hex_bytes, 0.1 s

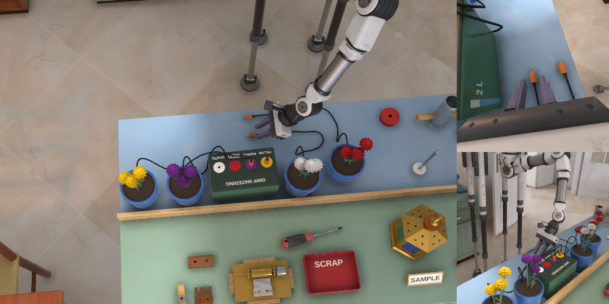R 120 1662 715, -63 77 -5, -9 0 100, 26. Camera 1702, 1 93 36, 100 -1 0

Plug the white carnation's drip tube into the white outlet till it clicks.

7E77FE8538078017F6C29
